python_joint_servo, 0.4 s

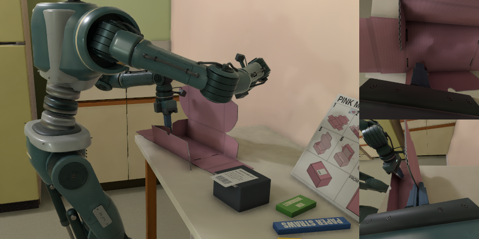R joints 63 48 -67 84 123 -65 -73, 510 -131 997, -2 82 -57, 100 4 3, 2. L joints 42 24 -66 105 48 -93 60, 388 45 838, 6 -11 -99, -14 -99 11, 0. Torso joints 440. Base. Camera -373 -1259 1320, 51 82 -28, 85 -53 1
right.servo_j([1.092, 0.833, -1.163, 1.463, 2.142, -1.139, -1.268])
right.gripper.move(0.002)
left.servo_j([0.730, 0.418, -1.145, 1.837, 0.831, -1.623, 1.046])
left.gripper.move(0.000)
torso.move(0.440)
base.move(0.000, 0.000, 0.000)

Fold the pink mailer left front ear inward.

right.servo_j([1.085, 0.830, -1.168, 1.459, 2.143, -1.138, -1.265])
right.gripper.move(0.000)
left.servo_j([0.762, 0.593, -1.013, 1.901, 0.964, -1.634, 0.924])
left.gripper.move(0.001)
